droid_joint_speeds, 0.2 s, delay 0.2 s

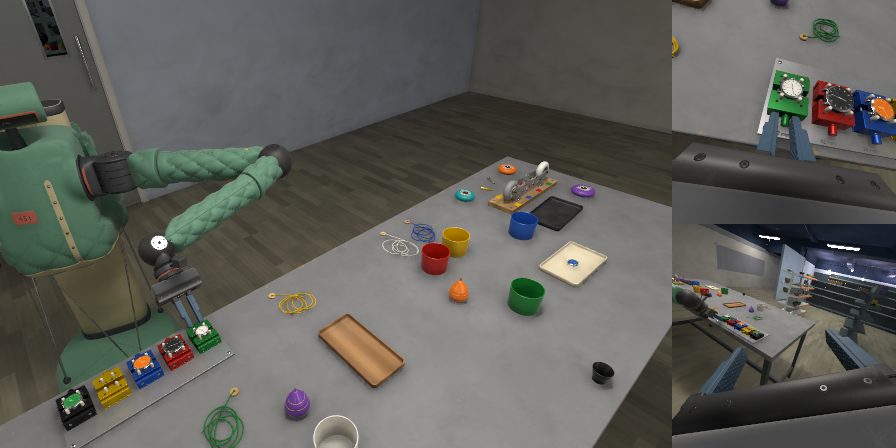R joints 31 42 13 134 -97 68 -24, 623 -313 295, 68 73 -7, 68 -59 44, 110. L joints 97 70 -100 128 -139 76 83, 741 377 29, 72 21 -66, 28 -96 0, 16. Torso joints 486. Base. Camera 1558 429 768, -78 32 -54, 40 91 -4

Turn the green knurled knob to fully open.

[0.00, 0.00, 0.00, 0.00, 0.00, 0.00, 0.00, 0.00, -0.03, -0.08, 0.02, -0.02, -0.01, 0.04, 0.05, 0.86, 0.000, 0.000, 0.000, 0.01]
